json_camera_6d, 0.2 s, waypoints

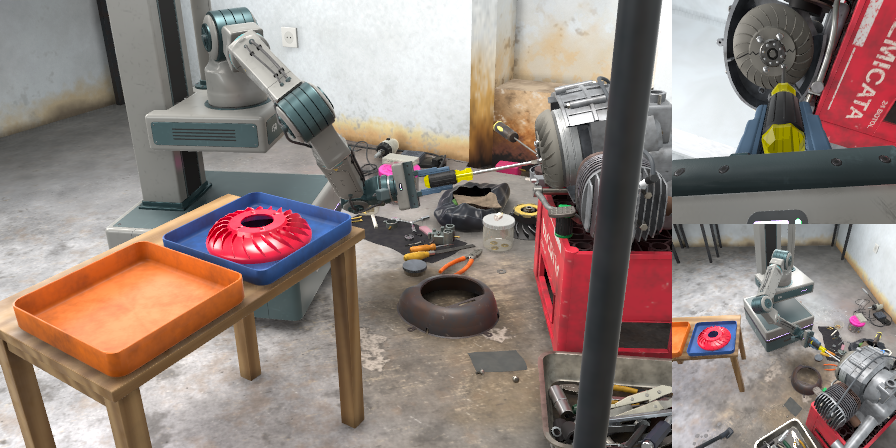R 260 -108 1681, 96 -17 -21, 19 98 7, 31. Base. Camera 952, -6 -91 -42
{"arm": {"position": [0.260, -0.108, 1.681], "rotation": [-0.195, 0.107, -0.975, 0.187, 0.980, 0.070], "gripper": 0.031}, "base": [0.000, 0.000, 0.000]}

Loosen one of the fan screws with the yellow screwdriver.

{"arm": {"position": [0.262, -0.106, 1.681], "rotation": [-0.265, -0.699, -0.664, -0.037, 0.695, -0.718], "gripper": 0.021}, "base": [0.000, 0.000, 0.000]}
